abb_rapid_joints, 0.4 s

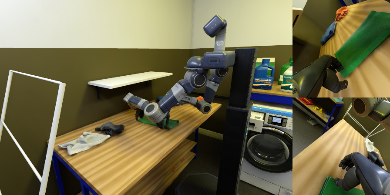R joints -45 22 -7 88 22 -80 -32, 305 187 838, 0 -2 -100, 5 100 -2, 36, tips 15 21 124, 21 72 125, 4 72 126, -12 73 121, -28 75 109. L joints 47 54 -71 66 88 -72 -84, 547 197 841, 18 -4 -98, -5 100 -5, 36, tips 15 -21 124, 21 -72 125, 4 -72 125, -13 -73 122, -28 -75 109. Torso joints 590. Base. Camera -273 1041 1354, 63 -72 -28, -76 -65 -3
T_ROB_R: MoveAbsJ [-45.3,22.3,-7.4,88.2,22.5,-80.0,-32.5], vmax, fine, tool0;
T_ROB_R: g_MoveTo 36.1;
T_ROB_R: Set_thumb [15.3,21.2,124.0];
T_ROB_R: Set_index [21.0,72.4,125.2];
T_ROB_R: Set_middle [3.9,72.3,125.5];
T_ROB_R: Set_ring [-12.4,73.0,121.2];
T_ROB_R: Set_little [-27.7,74.6,108.9];
T_ROB_L: MoveAbsJ [47.5,54.1,-71.3,66.3,87.7,-72.3,-83.8], vmax, fine, tool0;
T_ROB_L: g_MoveTo 35.8;
T_ROB_L: Set_thumb [15.4,-21.5,124.4];
T_ROB_L: Set_index [20.8,-72.3,125.2];
T_ROB_L: Set_middle [4.0,-72.2,125.3];
T_ROB_L: Set_ring [-12.6,-72.5,121.6];
T_ROB_L: Set_little [-27.5,-75.1,109.0];
Set_torso [590.4];
Set_base [0.0,0.0,0.0];

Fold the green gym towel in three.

T_ROB_R: MoveAbsJ [-47.0,24.2,-7.5,89.1,21.3,-78.9,-27.1], vmax, fine, tool0;
T_ROB_R: g_MoveTo 35.9;
T_ROB_R: Set_thumb [15.2,21.4,124.0];
T_ROB_R: Set_index [20.9,72.2,125.2];
T_ROB_R: Set_middle [3.8,72.2,125.6];
T_ROB_R: Set_ring [-12.5,73.0,121.2];
T_ROB_R: Set_little [-28.1,74.4,109.3];
T_ROB_L: MoveAbsJ [55.4,52.8,-73.0,74.9,85.4,-70.5,-80.6], vmax, fine, tool0;
T_ROB_L: g_MoveTo 35.6;
T_ROB_L: Set_thumb [15.5,-20.8,124.4];
T_ROB_L: Set_index [21.2,-72.8,125.7];
T_ROB_L: Set_middle [3.9,-72.1,125.3];
T_ROB_L: Set_ring [-12.9,-72.9,121.9];
T_ROB_L: Set_little [-28.0,-74.4,109.4];
Set_base [0.0,0.1,0.0];
